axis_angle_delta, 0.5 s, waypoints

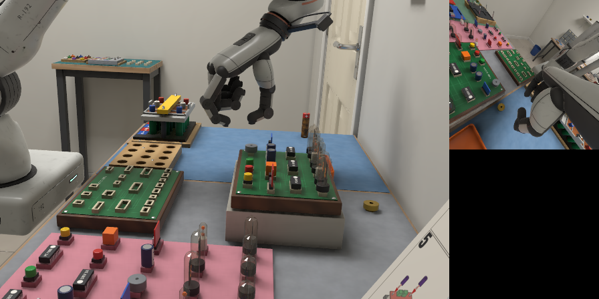R 562 34 100, 1 0 -100, -89 -46 -1, 19, tips 24 38 154, 24 96 156, 9 62 105, -14 57 93, -30 56 84. Base. Camera 609 -862 338, -8 95 -31, 100 9 4

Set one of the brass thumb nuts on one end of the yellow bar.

position: 2.2 -2.6 -6.5; rotation: 0.00 0.02 -1.00 26.2; gripper: 1.9; thumb: 0.1 -0.1 0.0; index: 0.0 -0.1 0.0; middle: 0.0 0.0 0.0; ring: 0.0 0.1 -0.1; little: 0.0 0.0 0.0
base: 0.1 0.0 0.0
